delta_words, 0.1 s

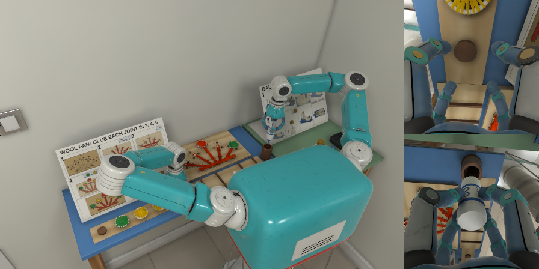R 332 850 1044, 0 100 0, -18 0 -98, 27, tips 0 -20 123, 20 0 123, 0 20 123, -20 0 123. L -81 987 793, 1 100 1, -98 1 20, 67, tips 0 40 123, 41 0 123, 0 -40 123, -40 0 124. Base. Camera 1834, 2 65 76, 100 -2 0

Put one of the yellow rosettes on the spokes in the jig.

R right 0 close 15t500508497i483505492m500481491r517505492 L left 41 down 2 near 33 cw 1 open 1t500500500i500500500m500500500r499500500 B500500500
